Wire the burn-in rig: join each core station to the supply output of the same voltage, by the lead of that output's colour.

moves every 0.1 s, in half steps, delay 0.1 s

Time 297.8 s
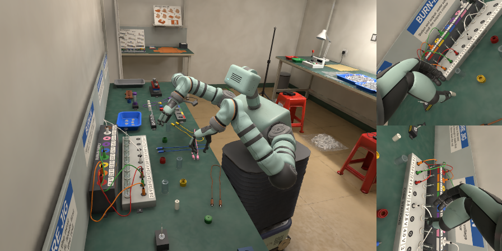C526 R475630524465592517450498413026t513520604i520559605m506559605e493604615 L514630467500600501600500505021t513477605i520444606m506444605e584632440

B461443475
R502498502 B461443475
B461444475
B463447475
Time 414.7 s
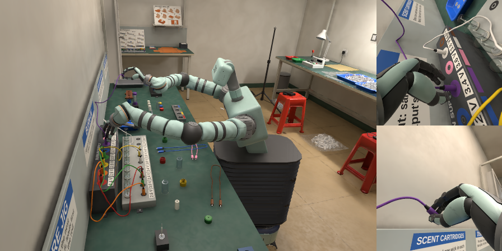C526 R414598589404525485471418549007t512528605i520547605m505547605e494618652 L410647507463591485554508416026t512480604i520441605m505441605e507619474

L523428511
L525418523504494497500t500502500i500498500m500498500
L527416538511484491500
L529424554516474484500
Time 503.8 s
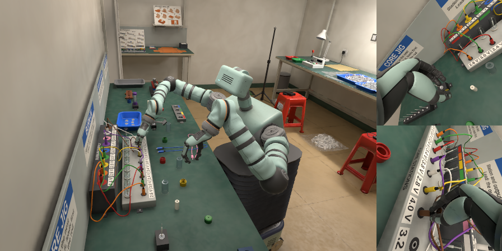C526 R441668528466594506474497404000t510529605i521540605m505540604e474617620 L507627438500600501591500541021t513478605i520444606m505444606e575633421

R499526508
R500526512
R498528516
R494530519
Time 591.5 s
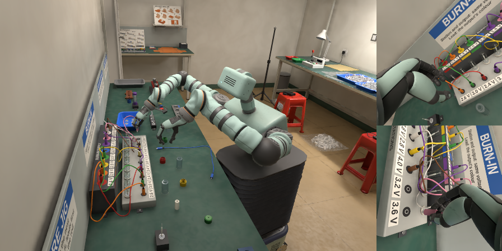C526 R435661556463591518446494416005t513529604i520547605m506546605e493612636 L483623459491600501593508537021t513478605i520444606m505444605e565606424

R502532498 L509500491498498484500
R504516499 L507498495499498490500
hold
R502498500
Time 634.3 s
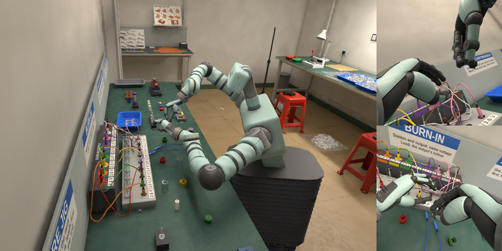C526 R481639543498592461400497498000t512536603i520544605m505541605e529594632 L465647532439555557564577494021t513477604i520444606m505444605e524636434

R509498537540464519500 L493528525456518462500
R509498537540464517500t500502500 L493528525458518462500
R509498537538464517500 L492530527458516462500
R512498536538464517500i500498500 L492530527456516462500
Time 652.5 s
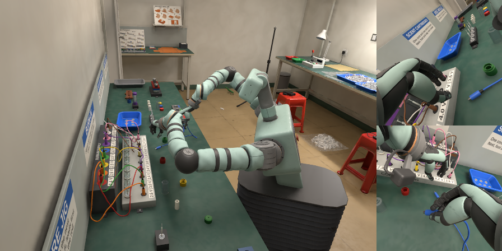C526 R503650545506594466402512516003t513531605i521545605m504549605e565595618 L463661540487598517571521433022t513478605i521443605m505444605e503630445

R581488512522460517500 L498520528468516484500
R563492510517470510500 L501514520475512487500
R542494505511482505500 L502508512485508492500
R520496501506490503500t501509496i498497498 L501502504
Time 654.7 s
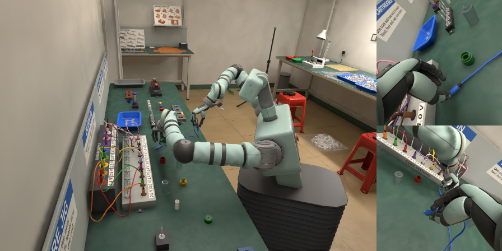C526 R517648548503598480400502493004t513531604i520546605m504549605e573594624 L465677547499600499570500429022t513478605i521443605m505444605e501634458

L502526498
L502514498
L502510498
R502498498
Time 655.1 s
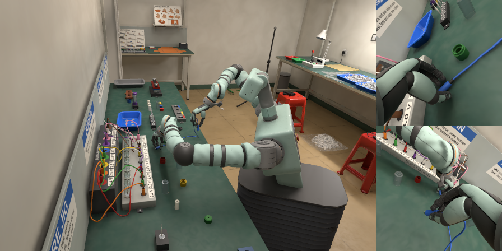C526 R517648548503598480400502493004t513531604i520546605m504549605e573594624 L465683547499600499570500429022t513478605i521443605m505444605e501636458

hold
Lt500499500
hold
Rt500508498m501495498
Lt500499499
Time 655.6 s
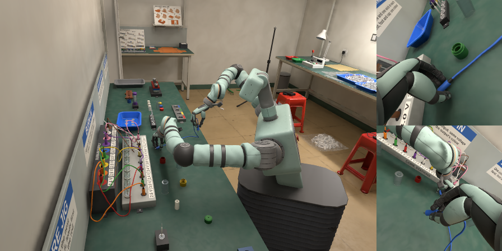C526 R517648548503598480400502493004t513531604i520546605m505549605e573594624 L465683547499600499570500429021t513478605i521443605m505444605e501636458

Lt500495500i499503500m501503500
Lt500494500i499506500m501505500
Lm500505500
Lt500494500i500506500m500505500
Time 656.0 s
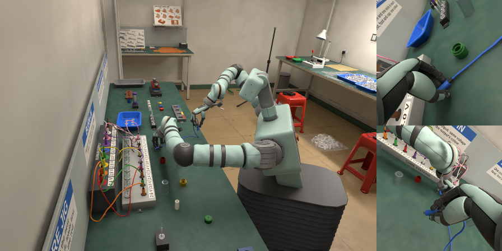C526 R517648548503598480400502493004t513530605i520546605m506549605e573594624 L465683547499600499570500429012t513473605i520448606m506448605e501636458

Lt500494500i500506500m500505500
Lt500499500i500506500m500501500
Lt501493497i499503498m500503498
Lt501486495i499505497m499506497
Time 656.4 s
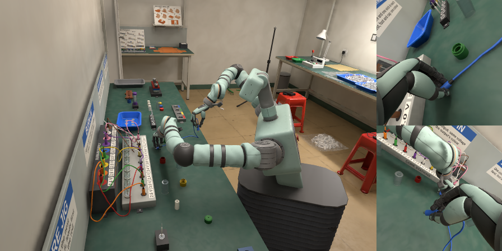C526 R517648548503598480400502493004t513530605i520545605m506549605e573594624 L464683547499600499570500429009t513473605i520451606m506450606e501636458

Lt502481492i498507496m499508496
Lt502482493
Lt502483494i499508497
R502490498502498502500 L502490498i499509497
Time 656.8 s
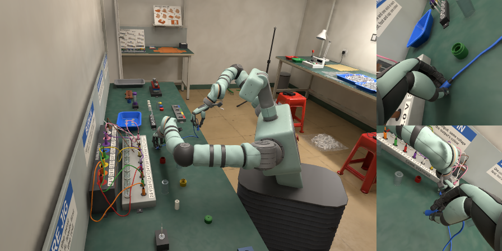C526 R517648548503598480400502493004t513530605i520545605m506549605e573594624 L465683547499600499570500429007t513470604i520451605m505451605e501636458

R502484498506494503500 L502482498
R502474498507488505500 L502468498
R502466498511482507500 L502452498500500502500
R504456501515478510500 L502430500
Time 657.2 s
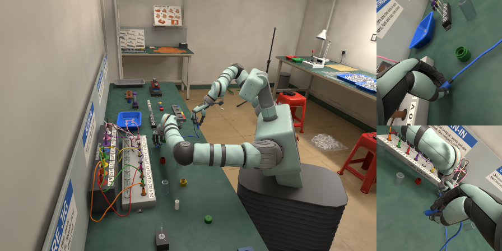C526 R517644548501599486401498484004t513530605i520545605m506549605e574593624 L464677547499600499570501429007t513471604i520451605m505451605e501633458

R504446501517474512500 L504414501499500504500
R504442501517470512500 L504398501501502506500
R504442499519470512500 L504388501501502506500
R504442499521470513500 L502382500501502506500
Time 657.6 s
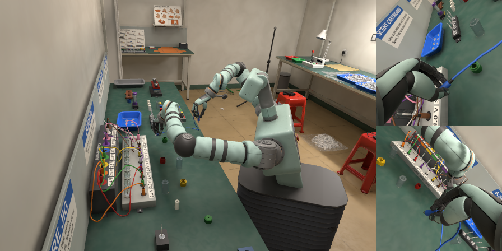C526 R517632548493600498407493463004t513530605i520545605m506549605e577590624 L465656547495600500570504428007t513471604i520451605m505451605e502622459

R502440498518470514500 L502378500501502508500
R502440500518470514500 L504378501501504508500
R506442503519470512500 L506378499501504508500
R507444507519468512500 L511384491501502508500
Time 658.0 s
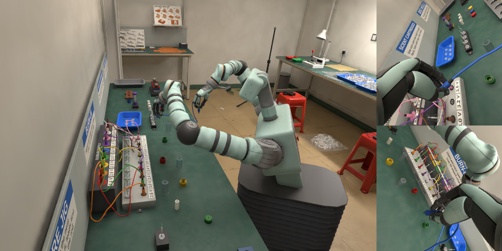C526 R517619549482598510420491441004t513530605i520545605m506549605e578588623 L465630547489599501568508427007t513471604i520451605m505451605e505610461

R510444515518468514500 L518392482501502506500
R516444530520470515500 L530406470501500506500
R520446545521470513500 L544420457499500504500
R525450558519470512500t501510497m499494497 L556434441e520462450
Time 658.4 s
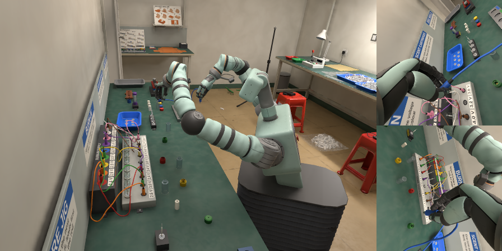C526 R519607556468593518437494423004t513530605i520545605m506549605e583589627 L471609541485599502567511426007t513471604i520451605m505451605e509600458

R528454566519472512500t501511496m499493497e545516530 L561448433500500500500
R526460564517476510500t501512496i499496499 L556460437
R521468553513480508500m500492496 L549470446
R515478538509486505500 L535482462
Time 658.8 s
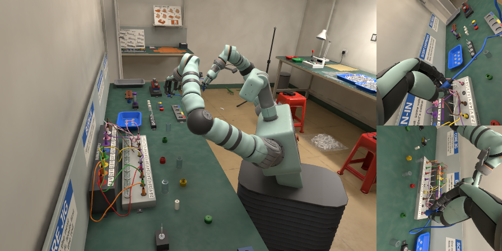C526 R524599570457588521454499411003t513531605i520545605m505549605e593592633 L483600528484599502566512426007t513471604i520451605m505451605e514594445

R509486523506492503500t501512496 L521488476
R505492511t501508497i499498499m500494497 L512492487
hold
hold
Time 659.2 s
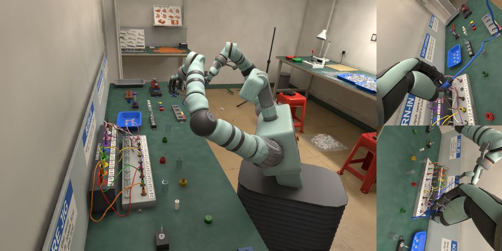C526 R525597573455587522457500410004t513530605i520545605m505549605e594593634 L485598525485599502567512426007t513471604i520451605m505451605e515593442

hold
hold
hold
B500499505
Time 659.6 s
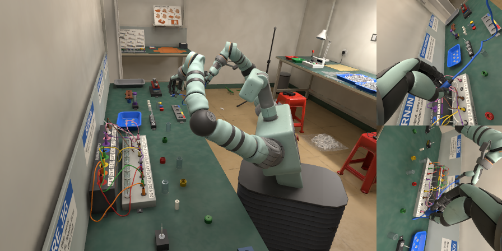C526 R525597573455587522457500410004t513530605i520546605m505549605e594593634 L485599525485599502567511426007t513471604i520451605m505451605e515593442

B502498514
B503497525
B504496536
B505494546
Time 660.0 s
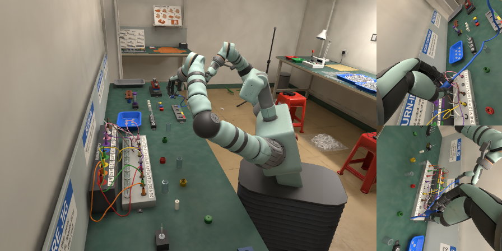C526 R520598567454587518463500407004t513530605i520546605m505549605e584593632 L484599516485599500572511431007t513471604i520451605m505451605e519593435

B506493554
B507493561
B508492568
B508491573
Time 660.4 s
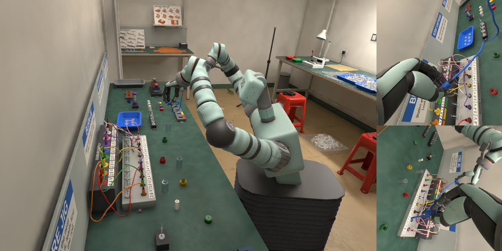C526 R508597550451587510481500402004t513530605i520546605m505549605e559593626 L482599493485599498583511446007t513471604i520451605m505451605e532593420

B508491576
B509491577
B509491577
B509491576
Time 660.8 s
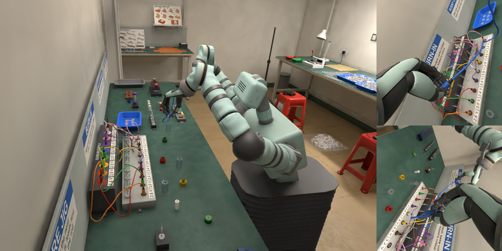C526 R498597525450587498505500400004t513530605i520546605m505549605e530593611 L486599463486599494594511467007t513471604i520451605m505451605e552593404

B508491573
Lt501484494 B508492568
B507493562
B506493555
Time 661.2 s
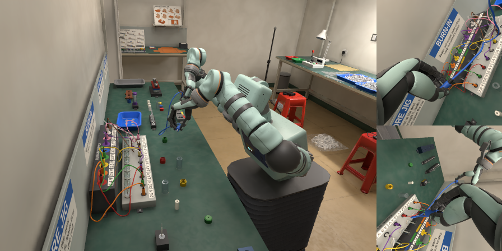C526 R494597501452587487526500403004t513530605i520546605m505549605e508593592 L496599438487599491599511487007t513471604i520451605m505451605e572593394

B505494546
B504495536
B503497526
B502498516
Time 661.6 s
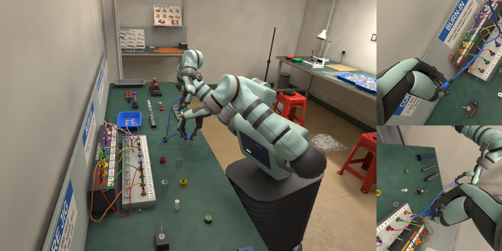C526 R494597488453587482537500407004t513530605i520546605m505549605e497593579 L503599426489599490599511499007t512471604i520451605m505451605e584593391

hold
hold
hold
hold
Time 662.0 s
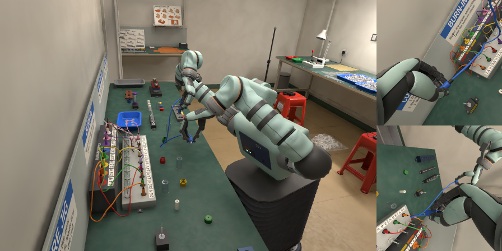C526 R495597487454587481538500407004t513530605i520546605m505549605e496593578 L504599425489599490599511500007t512471604i520451605m505451605e585593391

hold
hold
R488504502500502500500 L496498499501498506500
R469514504500504500500 L488498498502496512500
R443528505498508498500 L474498497503492523500
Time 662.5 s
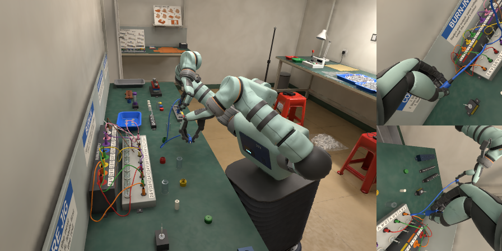C526 R491599487453587482536500407004t513530605i520546605m505549605e496595579 L502599424484598491599516502007t512471604i520451605m505451605e585594390

R421540506499512496500 L465500493504488531500
R406548506499512496500 L459502493508486535500
R402548508498512498500t500511496 L457500492507486537500
R402548508500514498500t500512496i499497499m499493497 L457500492507486537500
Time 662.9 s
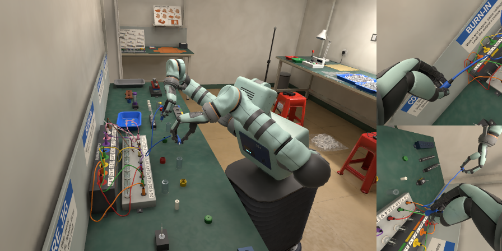C526 R471610488455588485528498404004t513530604i520546605m505549605e493601581 L492599422461592492591539513007t512471604i520451605m505451605e584599388

R402550508500514498500 L458502495507486539500
R402550508498514498500t501512496 L456504494505486539500
R402550508498514498500e484520484 L454502494505486539500
R402550508498514498500e483516478 L457502492507486539500
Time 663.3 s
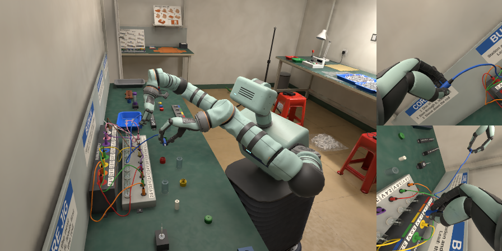C526 R449622490457589489518497402003t513531604i520546605m504549605e490607580 L481600421438578491574563524007t512471604i520451605m505451605e580606386

R402548508498514498500 L457504492507486539500
R402548508498514498500 L457502492505486539500
R402548508498514498500 L455504492505486537500
R408548506498514498500 L453504492507486539500
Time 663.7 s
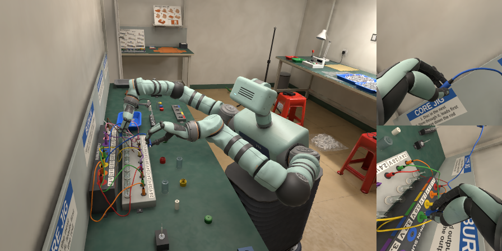C526 R426634492459591493508495400003t513531604i520546605m504549605e485612573 L470601419419558487551579534007t512471604i520451605m505451605e573615387

R419546504500512498500 L453504492507486539500
R443542503500508500500 L457504492505486537500e452548528
R468536500498506502500 L460504495506486535500e456542531
R488524500 L472500496505488527500
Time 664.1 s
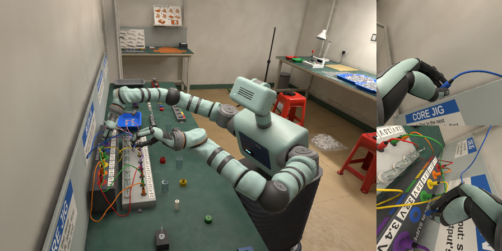C526 R412644493460591495501495400003t513531604i520546605m504549605e482617566 L459601418408535481524587543007t512471604i520451605m505451605e563626393

R500514500 L482500498502492516500
hold
hold
L504496497500500502500
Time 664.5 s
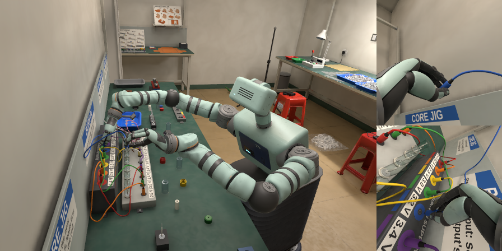C526 R412647493459591495500495400003t513531604i520546605m504549605e482618566 L456602417407528478516588544007t512471604i520451605m505451605e560628395

hold
L502498500
hold
hold
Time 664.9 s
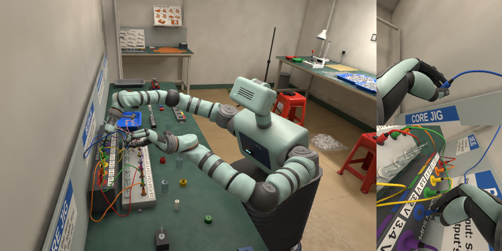C526 R412647493459591495500495400003t513531604i520546605m504549605e482618566 L456602417406527478515588544007t512471604i520451605m505451605e560628395

L506496499
hold
R504496499t500511496i499496498 L504496499
R504496499
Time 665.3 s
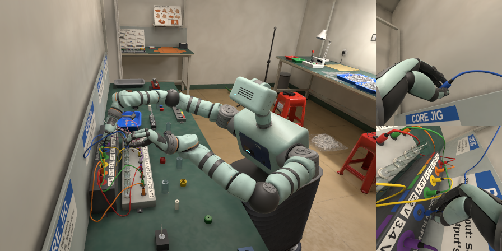C526 R412647493459591495500494400003t513531604i520546605m504549605e482618566 L456602417406527478515588544007t512471604i520451605m505451605e560628395

hold
hold
R504498499505500491500
R504500499510500483500
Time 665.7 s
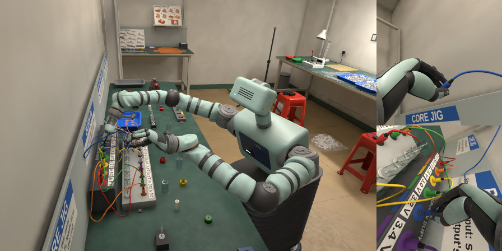C526 R412647493462592496500496400003t513531604i520545605m504549605e481618564 L456601417406527478515588544007t512471604i520451605m505451605e560628395

R504504499510500487500
R504506499505500493500
R504504501
R504502501
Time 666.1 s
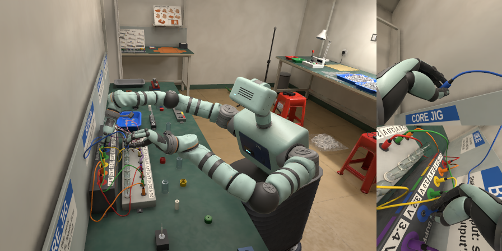C526 R412649493469595500500500400003t513531604i520545605m504549605e480618560 L456602417407528478516588544007t512471604i520451605m505451605e560628395

R504500501
hold
Li498510496
hold
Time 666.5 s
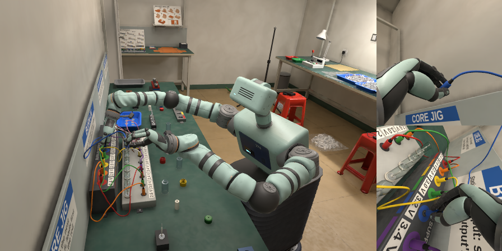C526 R412649493468595500500500400003t512531604i520545605m504549605e480618560 L456602417406527478515588544007t512471604i520451605m505451605e560628395

Rt500512496m500491496
R500500500501500492500t500513495i499496499
R498500500502500488500t500514495
R501502494510500497500
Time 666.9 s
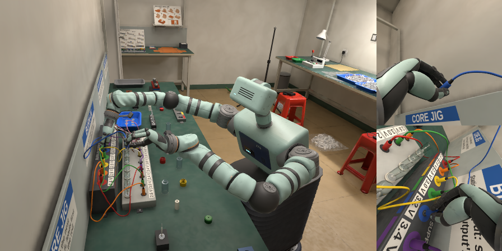C526 R412649493473596500500501400003t512531604i520545605m504549605e480619557 L456601417406527478515588544007t512471604i520452605m505451605e560628395

R507502493519500512500
R512504500503500521500e506494531
R511504507483500522500
R504504515475500505500
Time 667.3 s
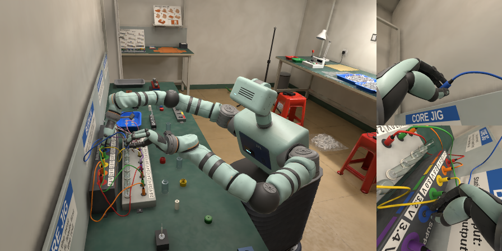C526 R413649492461592502500502400003t512531604i520544605m504549605e481617564 L456601417406527478515588544007t512471604i520452605m505451605e560628395

R495504511478498483500
R490504501495498473500
R493504493515500476500
R501504490527500495500
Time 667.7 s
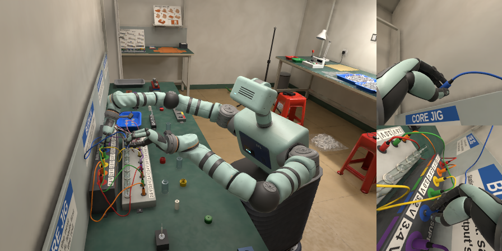C526 R411650493476597498500497400003t511531604i520544605m504549605e480619557 L456602417407528478515588544007t512471604i520452605m505451605e560628395

R509506491524498515500
R508504499506500515500t502514495m500490495
R503504508487500506500
R501504508486500500500
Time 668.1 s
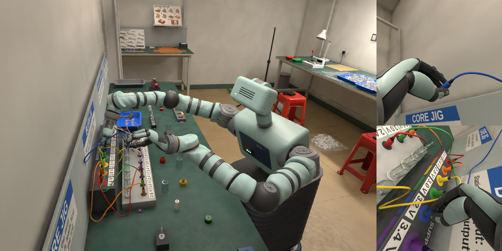C526 R412650493468595502500502400002t511531604i520544605m504549605e480618559 L456601417406527478515588544007t512471604i520452605m505451605e560628395

hold
R502504500500500500500
hold
Rt503515495
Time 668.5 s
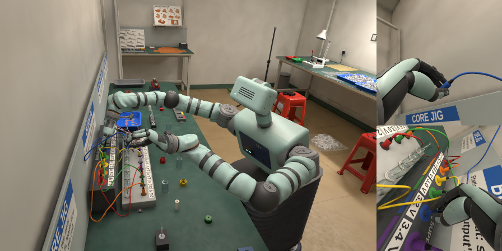C526 R412650493468595500500500400002t511531604i520544605m504549604e480619561 L456601417406527478515588544007t512471604i520452605m505451605e560628395

R498504502501500492500
R498504500504500486500t503515494
R502504496512500498500
R505504493519500512500 Lt503484494
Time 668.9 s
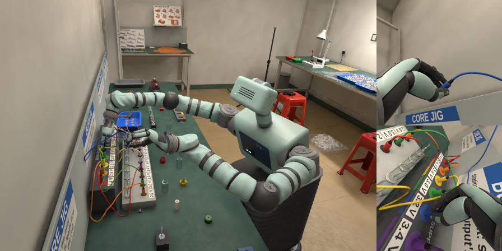C526 R412650493472596503500504400002t512531604i520544605m504549604e480618556 L456602417406527478515588544007t512471604i520452605m505451605e560628395

R508506499503500521500
R509506507483498522500
R504504513475498505500e505516541
R495504511476500483500t502516494i498494497m501493497e498516500
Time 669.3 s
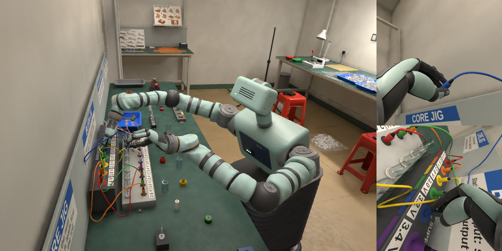C526 R413650493462593497500497400002t512532604i520544605m504549604e481619565 L457601417406527478515588544007t513471604i520452605m505451605e560628395

R490504501495500473500
R493504493517498476500
R501504490527498495500
R509506491526500517500
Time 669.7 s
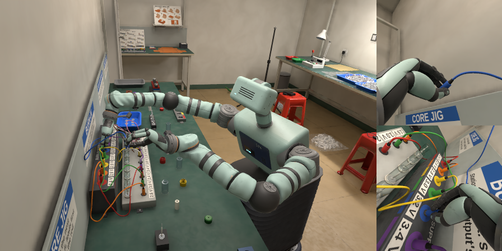C526 R412650492475597503501503400003t512532604i520545605m506550605e480618555 L456602417406528478515588544007t513471604i520452605m505451605e560628395

R512506502505500527500
R509506509483500524500
R502506512475500505500
R496504512478498485500
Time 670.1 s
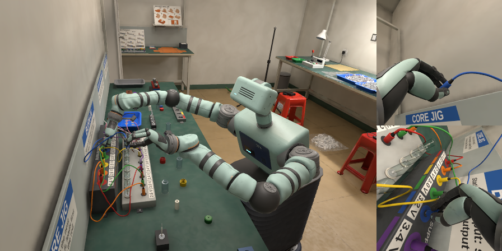C526 R413650493462592497500496400003t511532604i520545605m506550605e481619566 L457601417406527478515588544007t513471604i520452605m505451605e560628395

R494504501496498485500
R499504494515500494500
R501504496516500498500
hold
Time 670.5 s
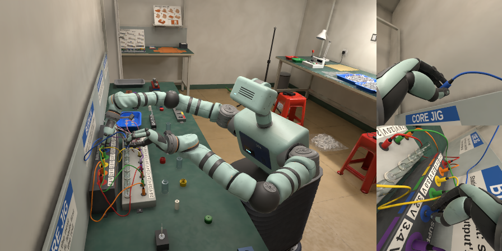C526 R412650493469595499501499400003t511532604i520545604m506550605e480619561 L456601417406527478515588544007t513471604i520452605m505451605e560628395

hold
hold
R502502500
R504498501t502511496i499495498m499493498
Rt501504499i500498500m500498500
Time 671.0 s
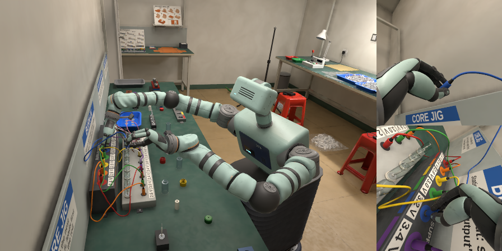C526 R412650493469595500500500400003t511532604i520545604m506550605e480618560 L456601417406527478515588544007t513471604i520452605m505451605e560628395

R504498501t500499500i500501500m500500499
Rt500499500i500502500m500501499
Rt500498500i500503500m500502500
Rt500498500i500503500m500502500
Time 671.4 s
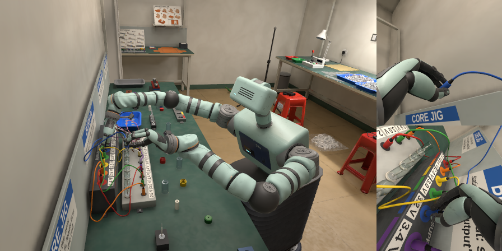C526 R412650493469595500500500400006t511530604i520546605m505553605e480618561 L456601417406527478515588544007t513471604i520452605m505451605e560628395

Rt501494500i500507500m500505500
Ri500507500m500504500
Rm500501500
Rt501498500i500503501
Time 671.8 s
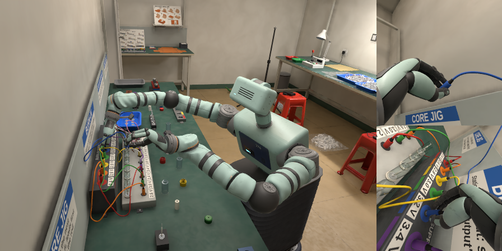C526 R412650493469595500500500400017t512525604i520553605m505557605e480618561 L456601417406527478515588544007t513471604i520452605m505451605e560628395

hold
Rm500499500
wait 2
R500488498
R498482498
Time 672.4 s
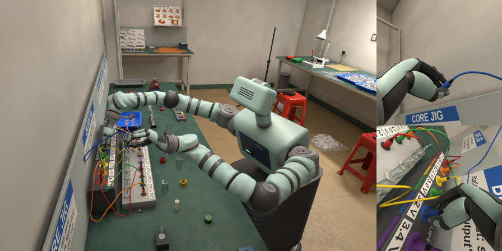C526 R412650493469595500500500400018t513524604i520555606m505555605e480618560 L456601417406527478515588544007t513471604i520452605m505451605e560628395

R498480498
R498480498
R500486498
hold
